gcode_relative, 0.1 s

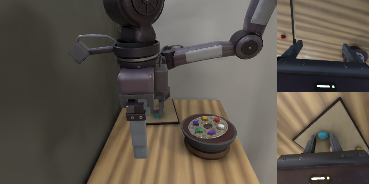R 466 -223 39, -1 0 -100, 85 -53 0, 37. L 486 194 259, 0 0 -100, 0 -100 0, 110. Base. Camera 458 473 461, 10 -90 -42, -99 -8 -7

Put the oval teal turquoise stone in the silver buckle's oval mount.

T1 G91 G1 X0.4 Y0.3 Z-3.8
